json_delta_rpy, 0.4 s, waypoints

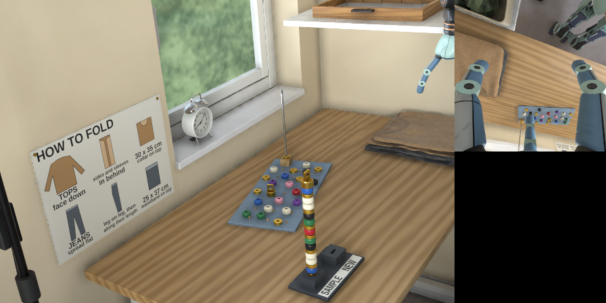R 316 -264 283, 0 0 -100, 0 100 0, 142, tips 0 -82 147, 71 41 147, -71 41 147. Base. Camera -444 1141 817, 71 -58 -40, -66 -74 -10

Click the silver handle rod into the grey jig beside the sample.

{"arm": {"position": {"x": 8.2, "y": 6.8, "z": 0.0}, "grip": 0.89, "thumb": {"thumb_x": 0.0, "thumb_y": 12.0, "thumb_z": 0.0}, "index": {"index_x": -10.0, "index_y": -6.0, "index_z": 0.0}, "middle": {"middle_x": 10.0, "middle_y": -6.0, "middle_z": 0.0}}}
